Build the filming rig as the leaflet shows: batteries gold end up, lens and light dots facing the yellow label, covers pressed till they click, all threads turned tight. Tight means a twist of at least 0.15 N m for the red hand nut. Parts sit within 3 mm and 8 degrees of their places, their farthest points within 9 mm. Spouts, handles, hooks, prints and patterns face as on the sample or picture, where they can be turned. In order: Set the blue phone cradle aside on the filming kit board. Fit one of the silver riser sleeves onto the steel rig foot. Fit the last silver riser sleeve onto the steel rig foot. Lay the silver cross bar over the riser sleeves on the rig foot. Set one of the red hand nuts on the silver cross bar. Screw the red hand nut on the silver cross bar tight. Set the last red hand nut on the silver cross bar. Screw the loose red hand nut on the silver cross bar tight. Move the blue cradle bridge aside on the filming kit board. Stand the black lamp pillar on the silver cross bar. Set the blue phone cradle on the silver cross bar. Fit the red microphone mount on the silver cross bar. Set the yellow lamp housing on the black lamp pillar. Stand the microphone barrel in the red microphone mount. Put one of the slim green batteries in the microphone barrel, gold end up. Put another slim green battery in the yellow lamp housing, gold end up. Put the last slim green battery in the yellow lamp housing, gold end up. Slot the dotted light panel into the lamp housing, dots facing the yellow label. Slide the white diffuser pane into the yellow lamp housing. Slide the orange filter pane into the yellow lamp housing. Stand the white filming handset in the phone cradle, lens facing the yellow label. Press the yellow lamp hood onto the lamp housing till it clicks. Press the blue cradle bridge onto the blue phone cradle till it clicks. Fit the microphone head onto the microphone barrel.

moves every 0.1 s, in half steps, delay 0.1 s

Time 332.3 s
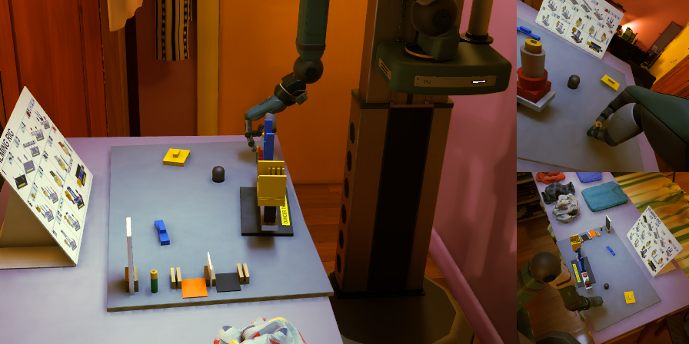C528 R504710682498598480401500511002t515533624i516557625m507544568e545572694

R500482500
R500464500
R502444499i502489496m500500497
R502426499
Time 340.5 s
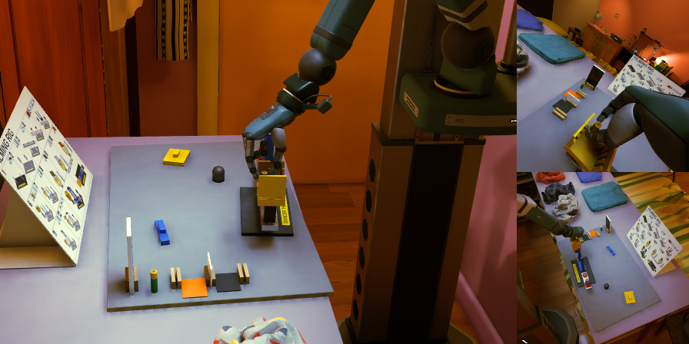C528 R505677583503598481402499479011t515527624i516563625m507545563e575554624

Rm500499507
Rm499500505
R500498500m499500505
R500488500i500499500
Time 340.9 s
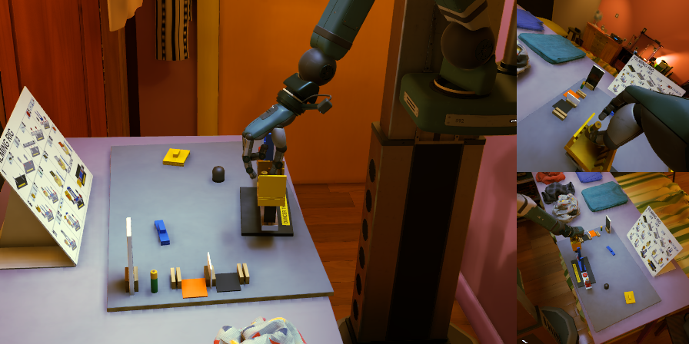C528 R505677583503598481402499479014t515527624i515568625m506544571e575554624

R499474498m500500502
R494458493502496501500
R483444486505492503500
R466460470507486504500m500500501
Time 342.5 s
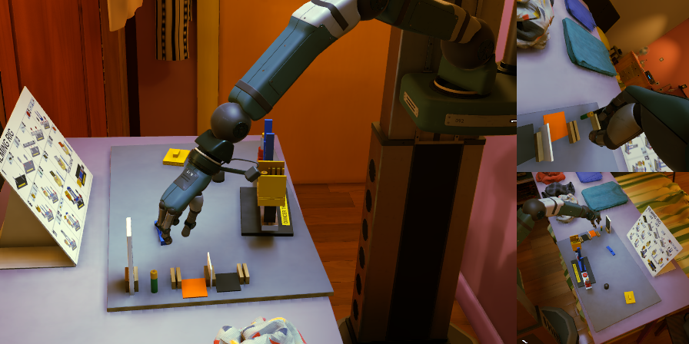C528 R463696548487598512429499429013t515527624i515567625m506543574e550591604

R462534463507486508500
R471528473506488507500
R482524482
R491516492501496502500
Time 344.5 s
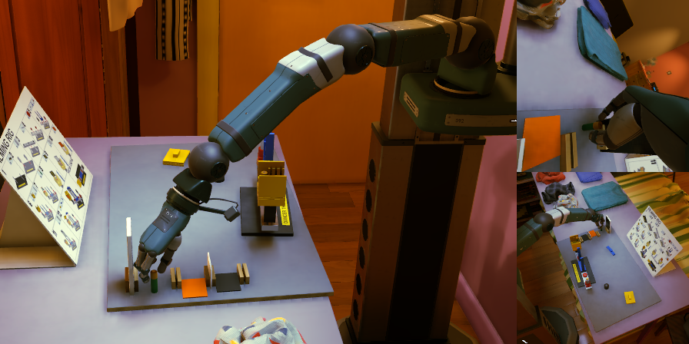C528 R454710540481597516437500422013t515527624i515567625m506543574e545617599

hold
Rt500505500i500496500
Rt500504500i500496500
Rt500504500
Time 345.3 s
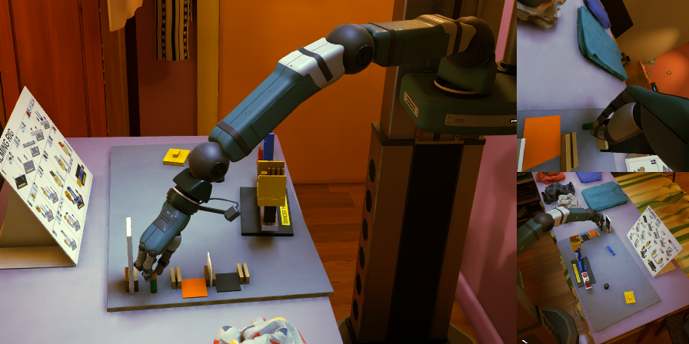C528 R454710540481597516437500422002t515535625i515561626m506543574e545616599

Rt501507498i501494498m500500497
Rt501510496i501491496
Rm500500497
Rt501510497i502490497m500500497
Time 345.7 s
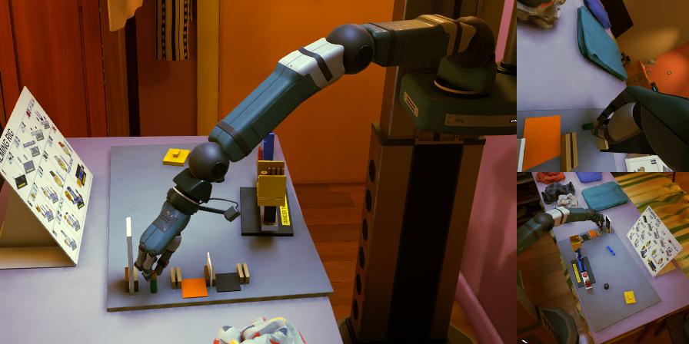C528 R454710540481597516437500422000t515536624i516560625m506544572e545616599

Rm500500497
Rm500500497
R500496500m500500497
R500480500
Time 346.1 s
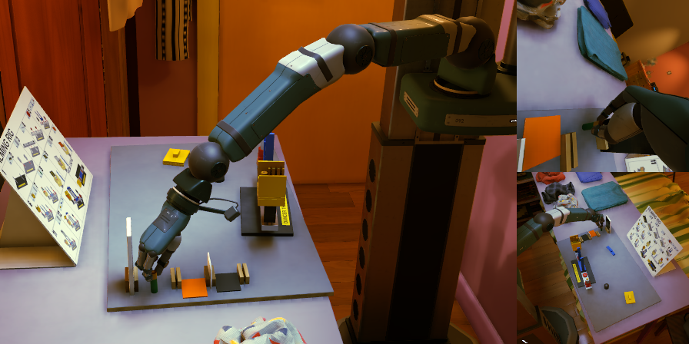C528 R454710540481597516437500422000t515537624i516560625m506544569e545617599

R500460500m500500497
R500436500
R501416502m500500497
R499400504500502500500
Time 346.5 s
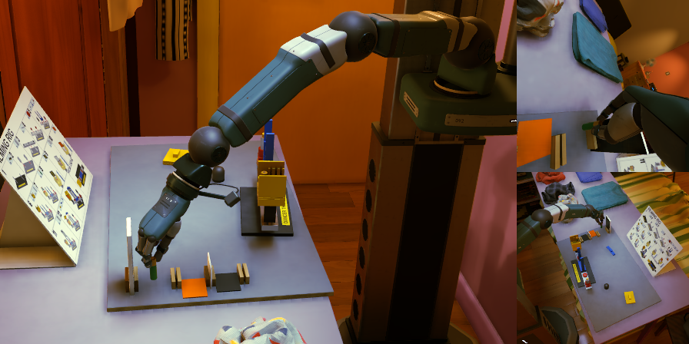C528 R454700540481597516438500422000t515537624i516560625m506544566e546610599

R496394509
R487402533500506500500m500501498
R476420559500510500500
R464454584500514500500
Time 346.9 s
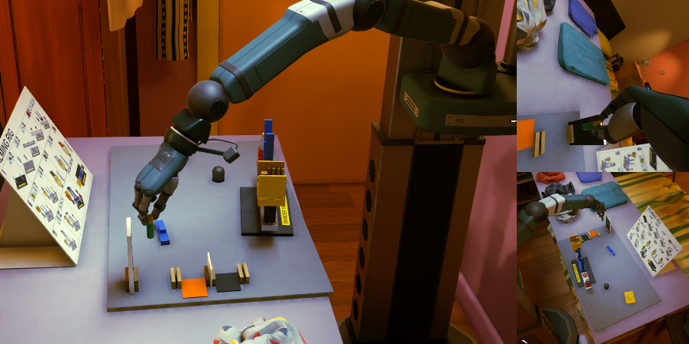C528 R452679545481597516435500424001t515537624i516560625m506544563e548596603

R458486598502516499500
R455506603501516498500
R456510605500516500500
R456512607500518500500
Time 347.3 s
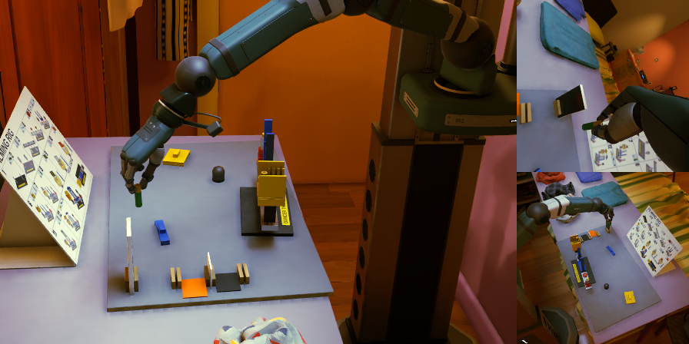C528 R444676565484597518427500432001t515537624i516560625m506545562e546591611

R456512607500518500500
R456514605500516500500
R458514600500516500500
R464512590500514500500
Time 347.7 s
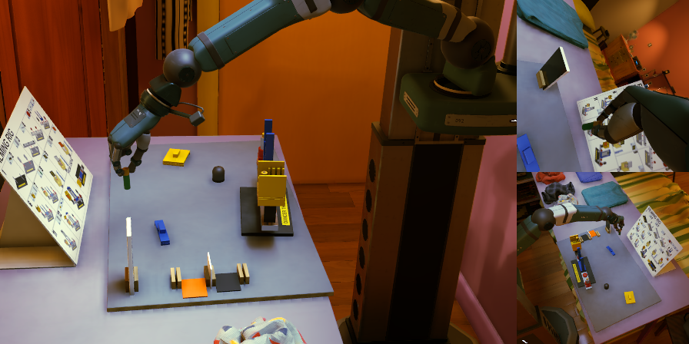C528 R435679587486597520419500442001t515537624i516560625m506545562e542592620

R467510580500512500500
R474508566501510502500
R479506550501506502500
R488502529500504500500
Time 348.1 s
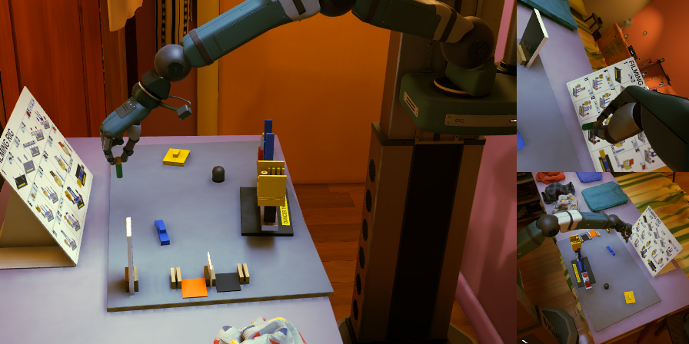C528 R428681603487597521414500449001t515537624i516560625m506545562e538596627

hold
hold
hold
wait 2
B503500500
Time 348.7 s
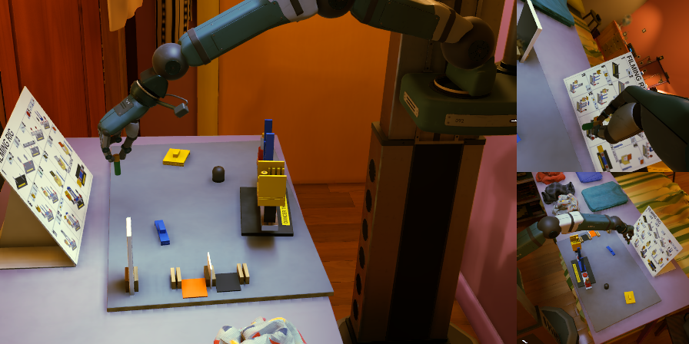C528 R427681605488597521413500450001t515537624i516560625m506545562e537597628

B511500500
B522500500
Rt502510497i501490497 B534500500
B545500500
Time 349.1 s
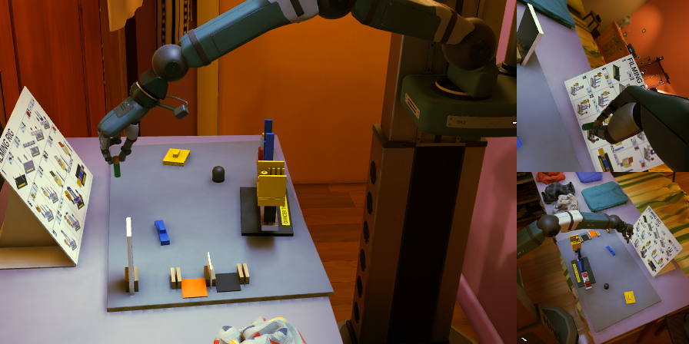C528 R428681601488597521413500450001t515537624i516560625m506545562e538597624

B554500500
B560500501
B564500501
B566500501
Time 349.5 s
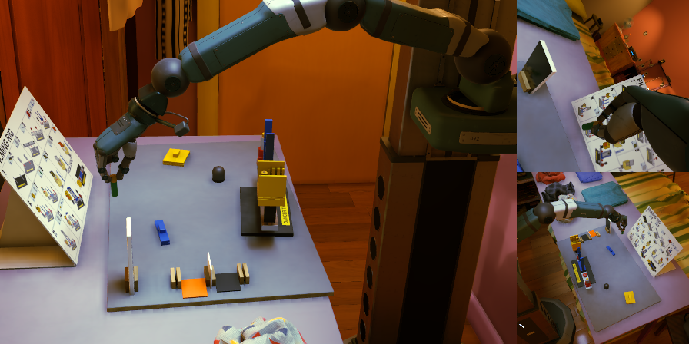C528 R430681579488597521413500450001t516537624i516560625m506545562e540597602

B566500500
B563500500
B559500501
B552500501
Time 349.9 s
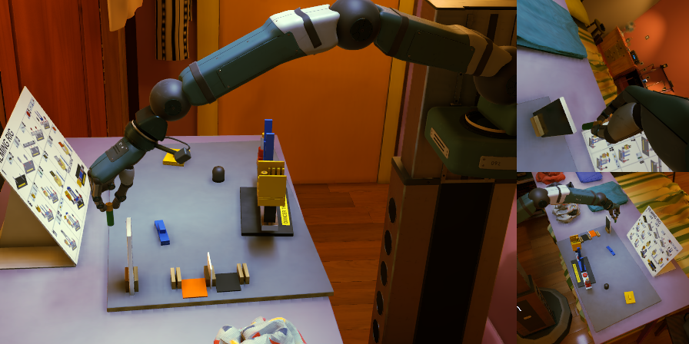C528 R433681550488597522413500450001t516537624i516560625m506545562e543597574

B543500501
B532500500
B521500500
B509500500
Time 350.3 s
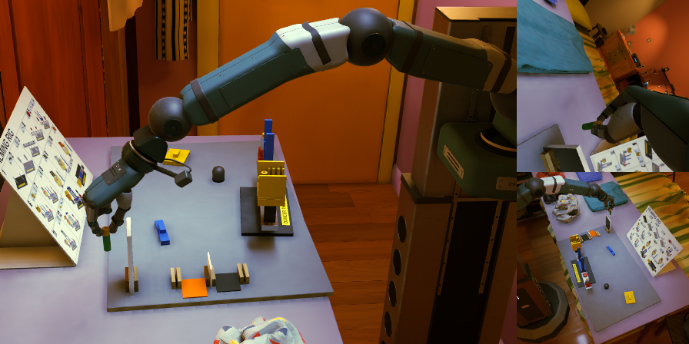C528 R435681531488597522414500450001t516537624i516560625m506545562e545597555

hold
hold
hold
hold
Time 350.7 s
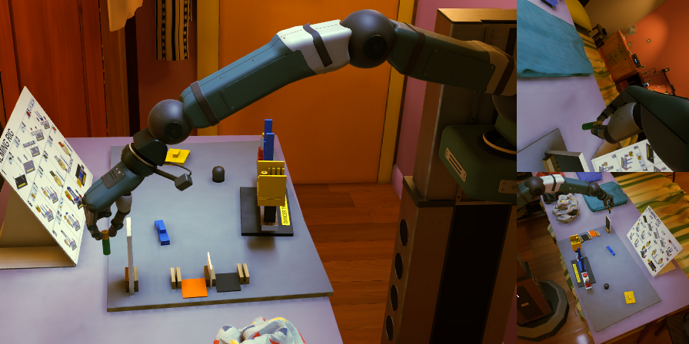C528 R435681529488597521414500450001t516537624i516560625m506545562e545597553

hold
hold
hold
hold
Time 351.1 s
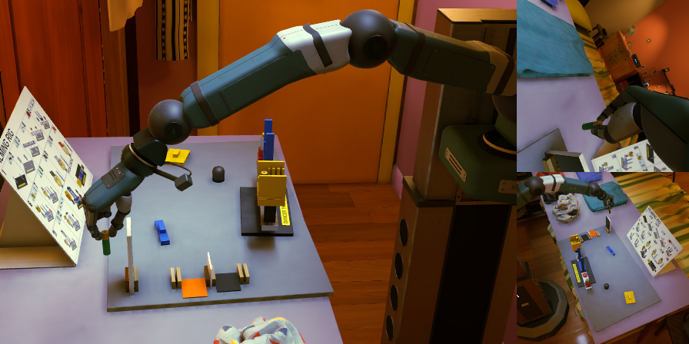C528 R435681529488597521414500450001t516537624i516560625m506545562e545597552

R502482501
R506462507
R523448520500502500500
R541446534500504500500t500509497
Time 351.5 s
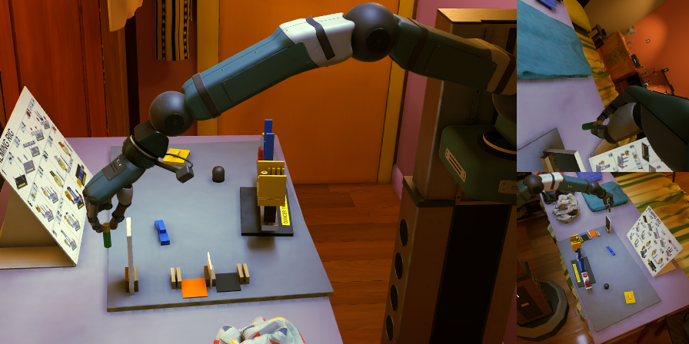C528 R436676530488597522413500450001t516537624i516560625m506545562e546594553

R563460552500506500500
R577478565500508500500
R584488571499510498500
R584490573501510498500
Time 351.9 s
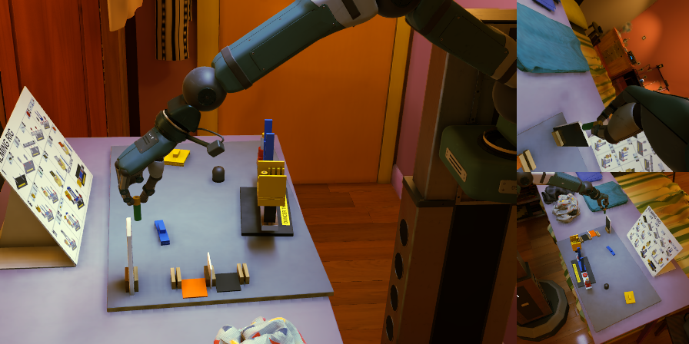C528 R450669541488597522411499454001t516537624i516560625m506545562e555576558

R584490573501510498500
R584490573501510498500
R585490575500512500500
R583490576500512500500
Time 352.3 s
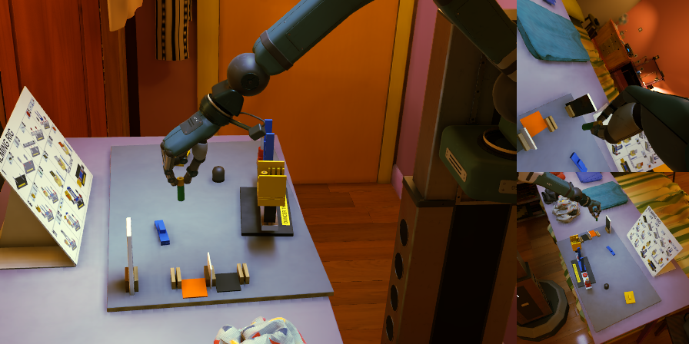C528 R469667556490597523408500461001t516537624i516560625m506545562e567562564

R583490576501514498500
R583492576501514498500
R583492576499516498500
R582490574499516498500
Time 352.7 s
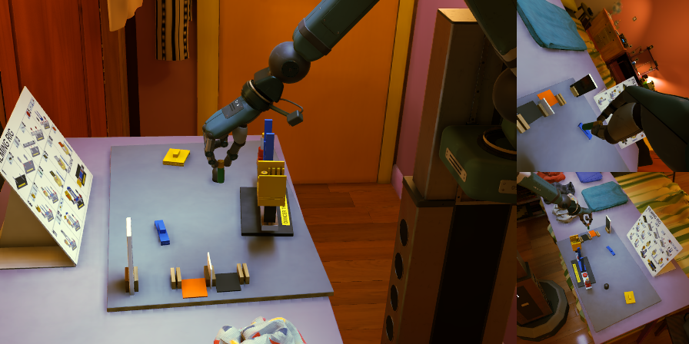C528 R487665572492597524404500470001t516537624i516560625m506545562e579553570

R574492568501514498500
R564496561502514499500
R550510548500512500500
R535524535501508498500
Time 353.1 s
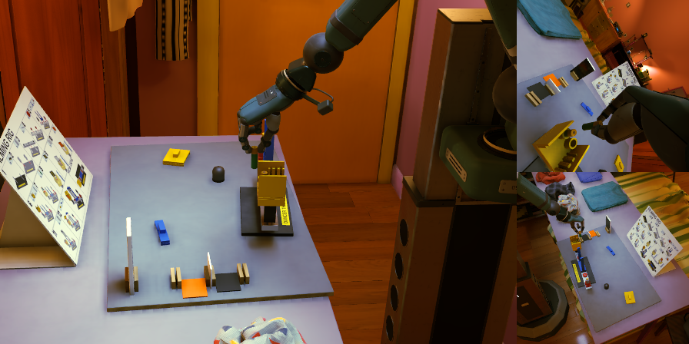C528 R502664585495597524402499481001t516537624i516560625m506545562e590547573

R519530522501504498500
R505526509
R501516504
hold
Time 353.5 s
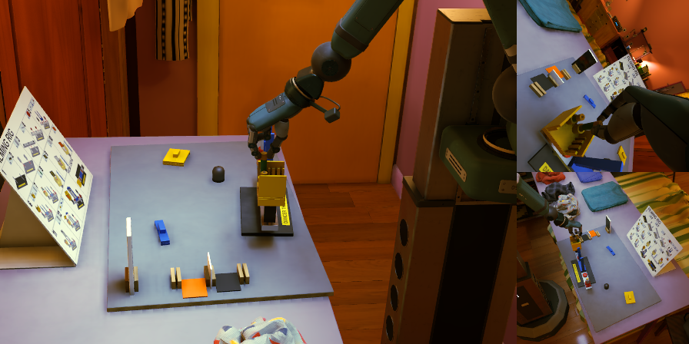C528 R506670588496597525401500484001t516537624i516560625m506545562e589548575

hold
R500500500
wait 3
R500502500501500502500
R500506500
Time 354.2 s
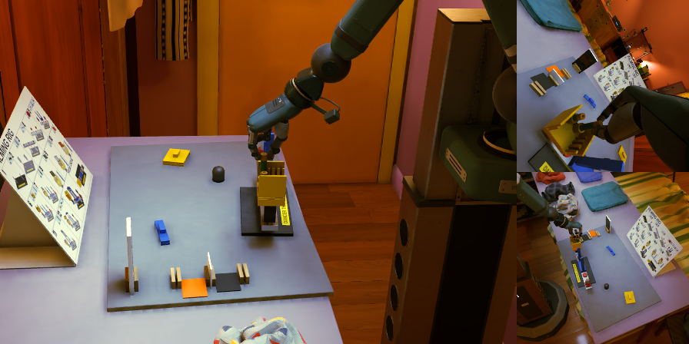C528 R506670588496597525401500484001t516537624i516560625m506545562e589548575

R502506501499502502500
R502506501499502504500
R500508500
R500510500
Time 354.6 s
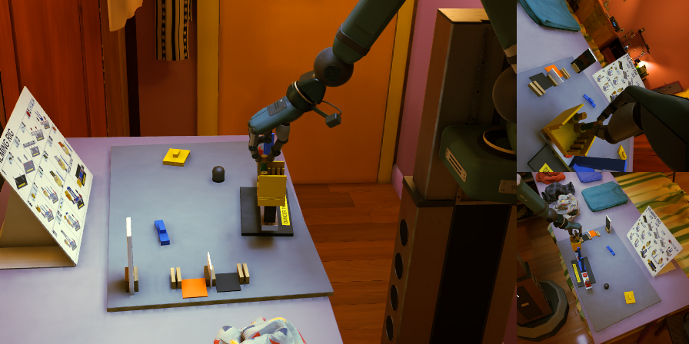C528 R506671588494597525401498485001t516537624i516560625m506545562e588548575

R500510500
R500510500
R500510500
R500512500
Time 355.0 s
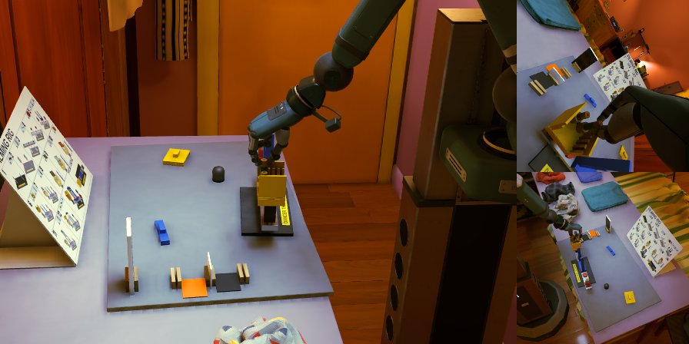C528 R506674588494597525401498484001t516537624i516560625m506545562e586549575

R500512500
R500510500
R500510500
R500510500
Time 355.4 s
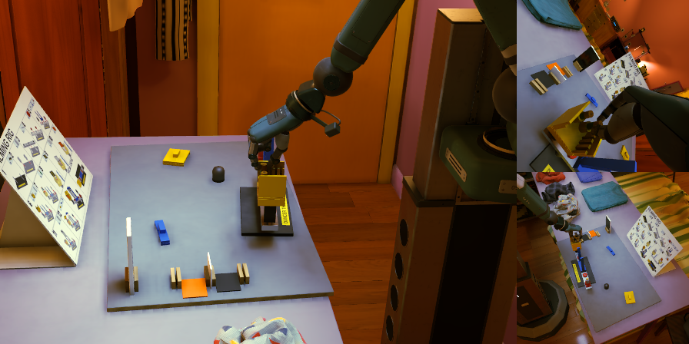C528 R506676588494597525401498484001t516537624i516560625m506545562e584550576

hold
R500502500
hold
hold
Rt499507498i501492498
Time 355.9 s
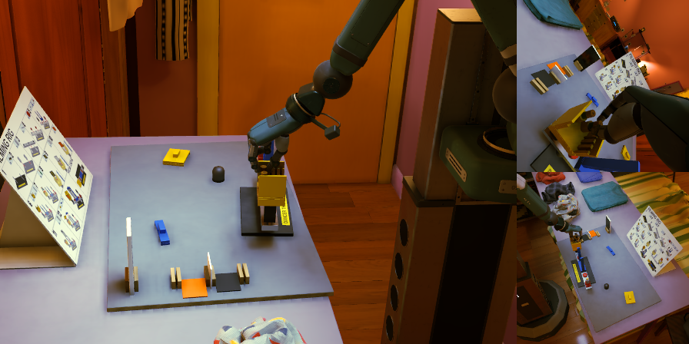C528 R506677588494597525401498484001t516537624i516560625m506545562e583551576

Rt500502499i501497499
Rt500499500i500501500
Rt501497500i500503500
Rt500495500i499505500
